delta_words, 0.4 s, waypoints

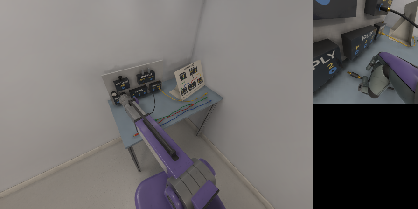R -229 736 717, -33 91 25, 72 8 69, 6, tips 17 30 104, 18 66 105, 7 36 87, -8 31 78, -19 33 71. Base. Camera 775, 0 72 70, 100 0 0

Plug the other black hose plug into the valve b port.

R left 24 down 46 away 21 tipaway 0 close 1t500500500i500500500m500500500r500500500l500500501
